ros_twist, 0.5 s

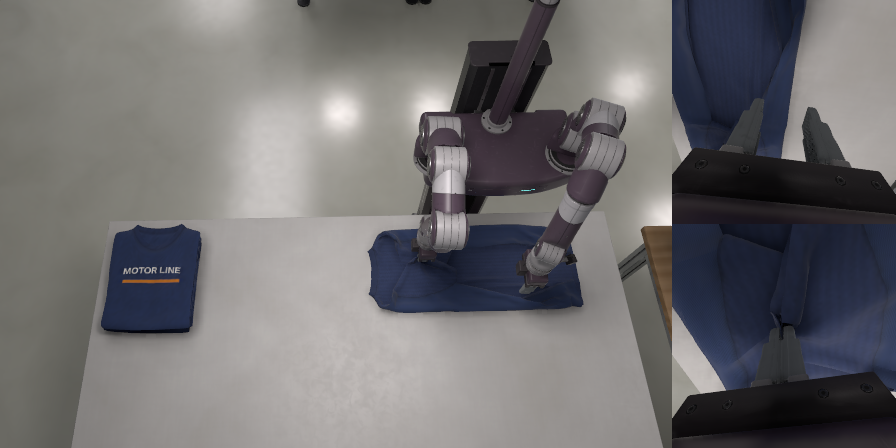R 240 -201 43, 1 0 -100, 100 0 1, 3. L 387 55 212, 1 0 -100, 100 -6 1, 47. Base. Camera 921 -480 1732, -43 0 -90, 2 100 -1

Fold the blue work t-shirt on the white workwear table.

right_twist: {linear: {x: -0.026, y: -0.002, z: -0.011}, angular: {x: 0.00, y: -0.04, z: -0.01}}
right_gripper: {position: 0.000}
left_twist: {linear: {x: 0.000, y: 0.000, z: 0.000}, angular: {x: 0.00, y: 0.00, z: 0.00}}
left_gripper: {position: 0.047}
cmd_vel: {linear: {x: 0.000, y: 0.000}, angular: {z: 0.000}}
